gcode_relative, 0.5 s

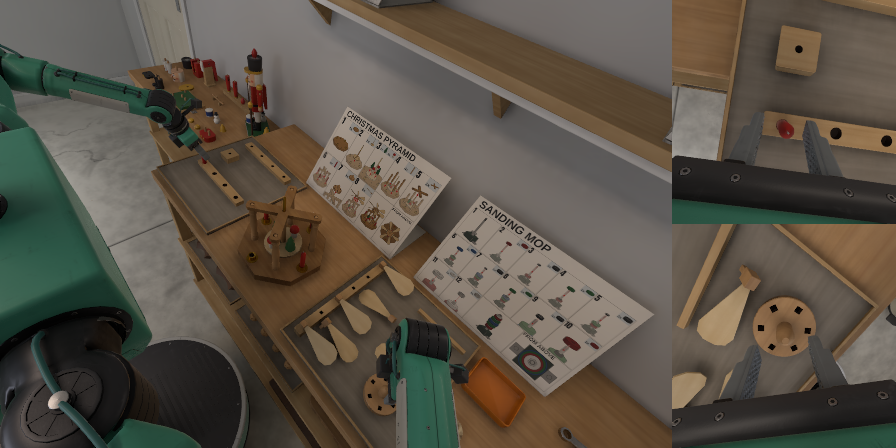R 457 -439 85, -1 -4 -100, -71 -71 4, 50. L 499 479 67, 42 -1 -91, 0 -100 1, 42. Base. Camera 181 -432 773, 52 42 -74, 74 -65 14

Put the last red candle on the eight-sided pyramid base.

T2 G91 G1 X0.0 Y-0.7 Z0.6 A0.0 B0.0 C0.0 S0.8
